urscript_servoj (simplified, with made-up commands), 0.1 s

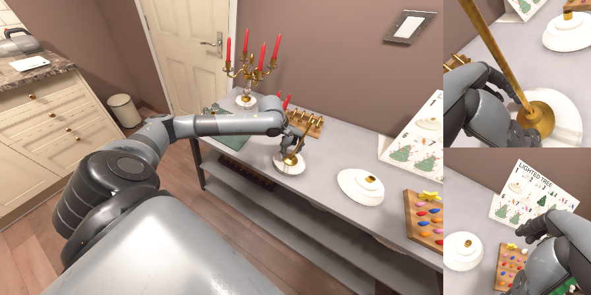R joints 82 100 -52 116 -93 84 -126, 491 -257 328, 1 1 -100, 97 -26 0, 96, tips 17 -13 122, 29 106 123, 6 107 125, -18 107 121. L joints 42 51 -47 111 61 -59 33, 576 59 69, -15 -22 -97, -86 52 1, 22, tips 25 -18 124, 26 -76 124, 6 -36 73, -13 -35 64. Torso joints 570. Base. Head 38 50. Camera 111 47 540, 51 39 -77, 61 -79 0
right: servoj([1.4259, 1.7451, -0.9068, 2.0207, -1.6176, 1.4655, -2.2060])
right: rq_move(0)
right: set_thumb([0.017, -0.013, 0.122])
right: set_index([0.029, 0.106, 0.123])
right: set_middle([0.006, 0.107, 0.125])
right: set_ring([-0.018, 0.107, 0.121])
left: servoj([0.7374, 0.8889, -0.8121, 1.9426, 1.0574, -1.0347, 0.5799])
left: rq_move(197)
left: set_thumb([0.025, -0.018, 0.124])
left: set_index([0.026, -0.076, 0.124])
left: set_middle([0.006, -0.036, 0.073])
left: set_ring([-0.013, -0.035, 0.064])
set_torso([0.570])
set_base([0.000, 0.000, 0.0000])
set_head([0.6593, 0.8734])

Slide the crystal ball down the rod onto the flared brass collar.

left: servoj([0.7392, 0.8922, -0.8085, 1.9379, 1.0660, -1.0350, 0.5718])
left: set_index([0.026, -0.075, 0.124])
left: set_middle([0.006, -0.035, 0.073])
left: set_ring([-0.012, -0.035, 0.064])
